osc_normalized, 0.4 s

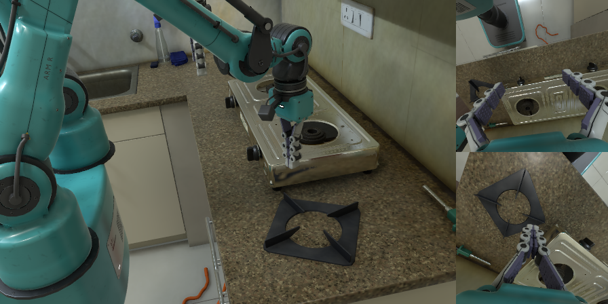R 517 -10 149, 0 -1 -100, -43 90 0, 0. L 364 290 287, 0 0 -100, 0 100 0, 116. Camera 303 -732 619, 9 86 -50, 98 -16 -10

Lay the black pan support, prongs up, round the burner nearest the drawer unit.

[-0.027, -0.059, -0.041, -0.003, 0.002, -0.026, 0.64, 0.000, 0.000, 0.000, 0.000, 0.000, 0.000, -1.00]
